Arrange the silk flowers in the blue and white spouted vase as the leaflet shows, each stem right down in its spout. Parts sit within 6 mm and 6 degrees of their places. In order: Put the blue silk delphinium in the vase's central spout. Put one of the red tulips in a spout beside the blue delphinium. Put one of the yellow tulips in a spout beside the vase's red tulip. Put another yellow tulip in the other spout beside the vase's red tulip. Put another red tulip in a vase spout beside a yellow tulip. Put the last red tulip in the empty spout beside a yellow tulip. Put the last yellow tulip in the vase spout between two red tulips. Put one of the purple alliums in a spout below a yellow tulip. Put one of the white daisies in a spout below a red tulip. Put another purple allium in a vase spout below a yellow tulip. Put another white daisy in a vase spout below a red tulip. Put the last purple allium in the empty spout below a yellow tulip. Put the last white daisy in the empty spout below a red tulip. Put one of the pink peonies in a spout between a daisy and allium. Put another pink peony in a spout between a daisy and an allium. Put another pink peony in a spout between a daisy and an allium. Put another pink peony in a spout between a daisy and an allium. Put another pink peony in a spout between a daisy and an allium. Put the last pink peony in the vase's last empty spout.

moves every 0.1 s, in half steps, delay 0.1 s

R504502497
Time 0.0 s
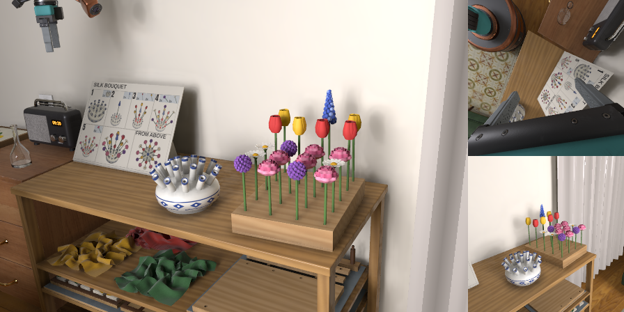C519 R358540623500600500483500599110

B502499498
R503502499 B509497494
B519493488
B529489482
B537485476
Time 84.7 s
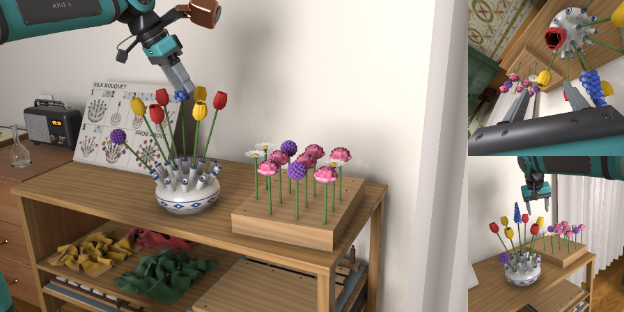C519 R473560529539591509456510589066

R635556520499516524500
R628568526500516522500
R621578527501514521500
R614588527499512520500
R605596528500512518500
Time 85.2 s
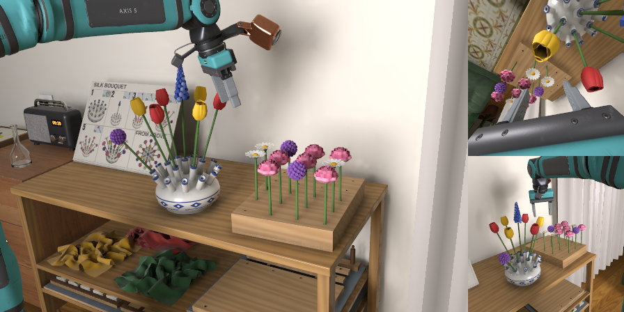C519 R498572533525597506465503593066

R593604528499510515500
R579608526501508512500
R557598520501506507500
R537580512
R517552506
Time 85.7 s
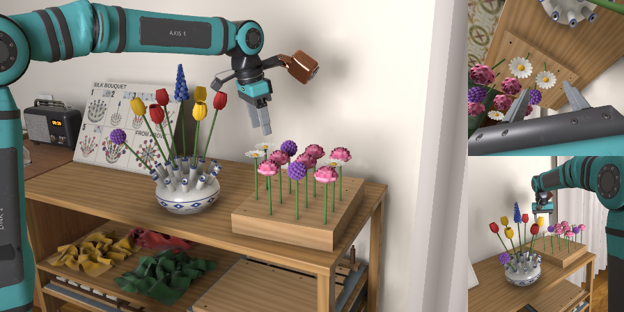C519 R513592538517598505470500595066

R506528501
hold
hold
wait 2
R496512498
R496526500
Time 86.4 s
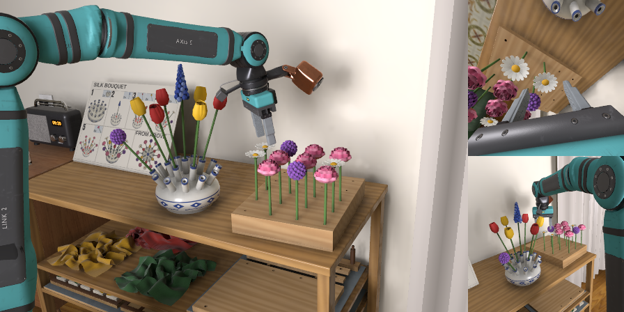C519 R515596538517598505470500595066

R496540500
R497546501
R498542499
R498532499
R498518499
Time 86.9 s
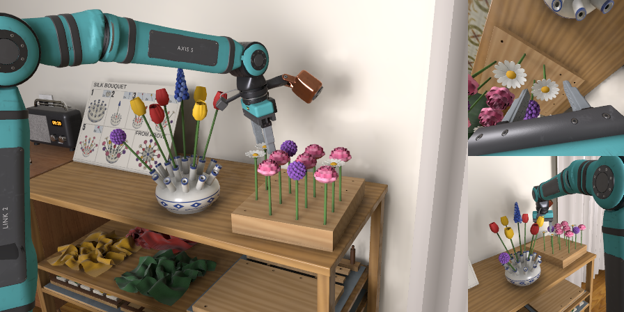C519 R514603538517598505470500595066

R498508499
hold
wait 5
R496498498
hold
hold
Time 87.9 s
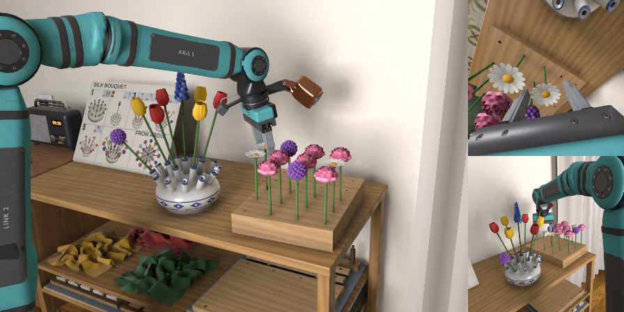C519 R514604538517598505470500595066

R498500499500500500460
R498500499500500500460
R499500497500500500460
R499500497500500500490
R498490499500500500490
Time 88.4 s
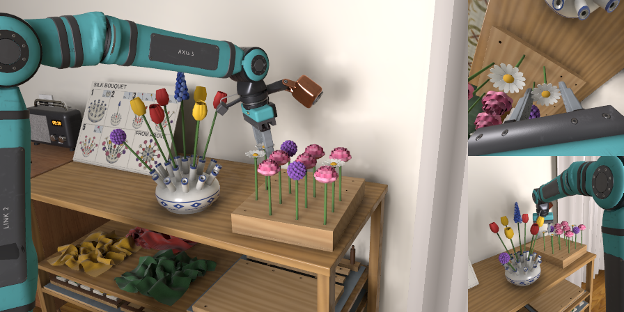C519 R514604538517598505470500595051

R498470499500500500490
R498442499
R496412498
R492394507500498500500
R484390523496498498500
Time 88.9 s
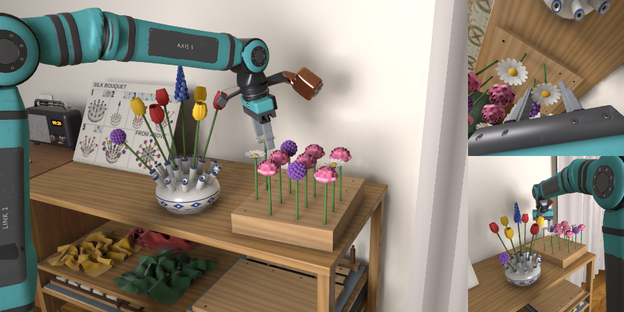C519 R514595538517598505470500595051

R471392544493496496500
R459398564489494495500
R448406582487494494500
R438418597486492493500
R434434606482492491500
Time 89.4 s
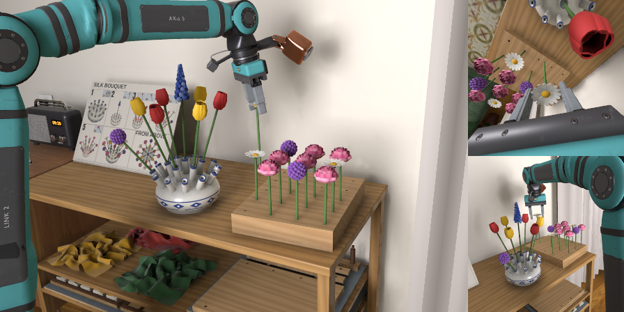C519 R508575549519598500467506594051

R427446611480490490500
R422458613479490489500
R417470613479490489500
R411476608479488489500
R403484601477488488500
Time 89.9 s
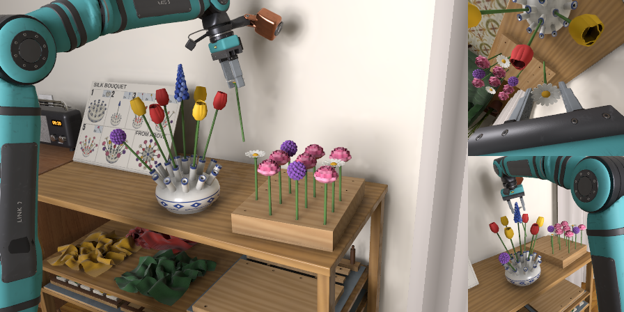C519 R495565571526596488462522590051

R394488592477488488500
R383494583477488488500
R374500569477490488500
R368506555479490489500
R363516541479490489500
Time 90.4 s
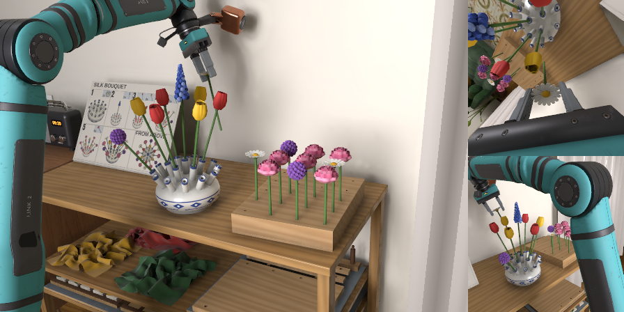C519 R474563588535590476457539582050

R361528527480490490500
R361540514482490491500
R365554502484492492500
R377566492486494493500
R394576483489496495500
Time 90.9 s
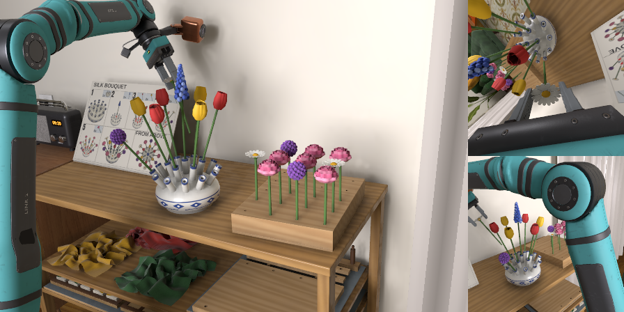C519 R445571593544583466455553572050

R424574478
R454564475
R478544480
R493526487499500502500
hold
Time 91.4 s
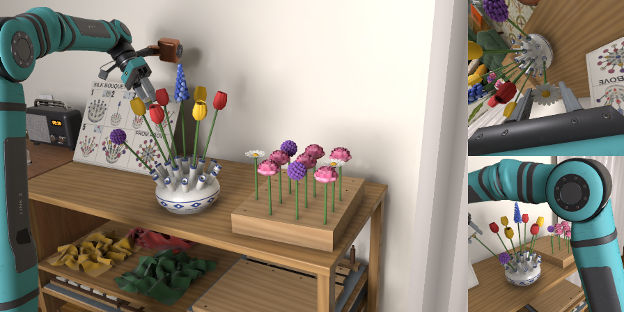C519 R435582590545582464455556570050

R499504497
hold
hold
R501508494
R504516488
R508526484
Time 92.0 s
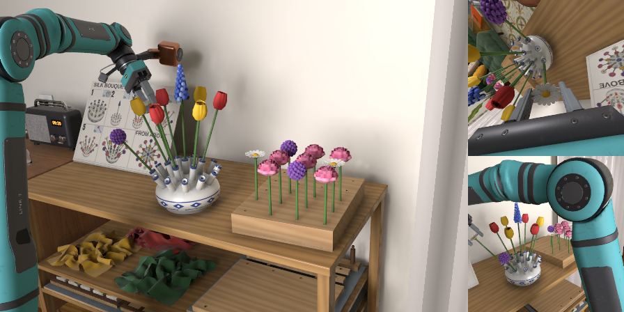C519 R435584589545582464455556570050

R510532480
R512534479
R513536478
R512536477
R511536479
